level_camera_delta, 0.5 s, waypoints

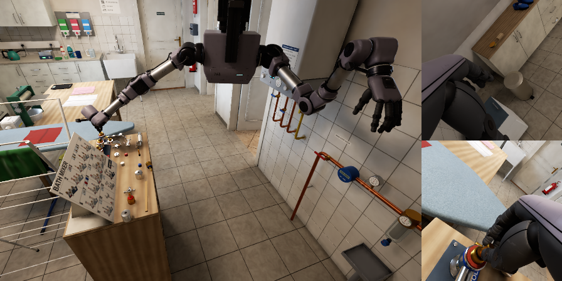R -728 713 1141, -2 99 10, -33 -10 94, 1, tips 15 39 123, 21 57 125, 5 53 125, -12 43 56, -28 40 51. L 523 301 583, 0 100 0, 2 0 100, 96, tips 15 12 123, 26 -105 124, 5 -106 125, -16 -106 122, -40 -102 103. Base. Camera 831, 1 57 82, 100 -3 0

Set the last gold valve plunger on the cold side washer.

R502516499500500500499t503525489i499486494m500488493r500500500l500500500 L500500500 B500500500
